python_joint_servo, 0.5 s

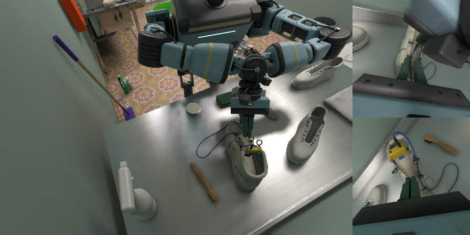R joints 136 11 -106 87 74 -77 -76, 618 -30 1040, 58 -11 -81, -37 -92 -14, 2. L joints 117 25 -96 118 32 -72 -83, 554 -3 1014, 78 -30 -55, -24 -95 18, 15. Torso joints 417. Base. Camera 886 -278 1560, -60 4 -80, 17 98 -8
right.servo_j([2.370, 0.192, -1.858, 1.527, 1.294, -1.339, -1.324])
right.gripper.move(0.002)
left.servo_j([2.047, 0.439, -1.669, 2.055, 0.564, -1.251, -1.454])
left.gripper.move(0.015)
torso.move(0.417)
base.move(0.000, 0.000, 0.000)

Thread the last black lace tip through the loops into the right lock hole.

right.servo_j([2.317, 0.120, -1.768, 1.229, 1.564, -1.423, -1.768])
right.gripper.move(0.000)
left.servo_j([2.136, 0.416, -1.629, 1.888, 0.909, -1.180, -1.630])
torso.move(0.415)
